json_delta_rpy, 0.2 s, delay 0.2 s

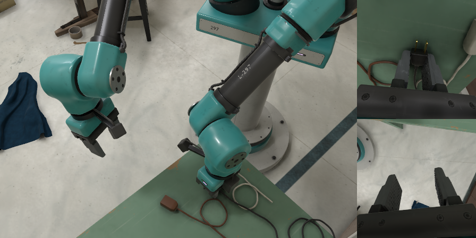R 787 -190 912, 2 26 -97, 99 -11 -1, 56. L 730 70 795, 1 0 -100, -92 39 -1, 22. Camera 1079 134 1546, -53 -25 -81, -43 90 0

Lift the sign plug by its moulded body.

{"left": {"position": {"x": -0.4, "y": -0.2, "z": 6.3}, "rotation": {"roll": -0.3, "pitch": 0.4, "yaw": 0.5}, "grip": 0.00}}
